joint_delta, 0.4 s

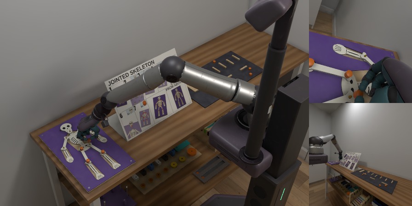R joints -45 69 -11 62 55 23 -60, 564 479 48, -2 -1 -100, 53 85 -2, 2, tips 17 33 106, 18 58 109, 6 44 67, -10 42 59, -21 40 54. Torso joints 738. Base. Camera -560 1057 1364, 57 -49 -66, -65 -76 0

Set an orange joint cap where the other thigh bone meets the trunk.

R467537432440457578597498t500502498i500496498m500500500r500500499l500501500 B500500500
